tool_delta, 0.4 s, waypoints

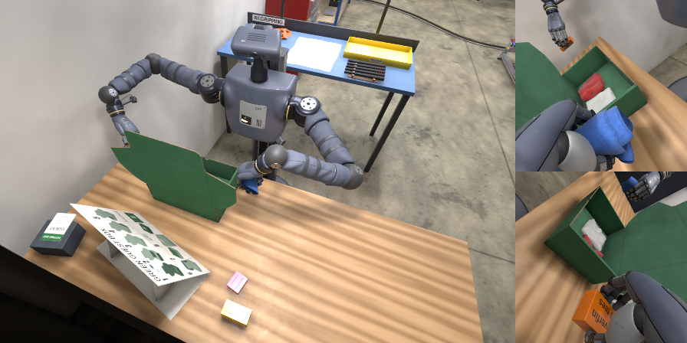R -535 796 806, -21 93 -29, 85 2 -53, 45, tips 15 18 124, 21 78 125, 5 78 125, -13 78 121, -28 74 110. L -6 771 594, 7 100 -2, 92 -7 -39, 22, tips 15 -26 124, 21 -63 125, 4 -63 125, -13 -58 122, -27 -59 109. Base. Camera 962, 2 76 65, 100 -2 0

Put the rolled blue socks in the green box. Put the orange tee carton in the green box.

R500500500500500500485t500513498i500494499m500495499r500499500l500500500 L473344508499500498496t500498500i500502500m500501499r500500500l500499500 B500500500
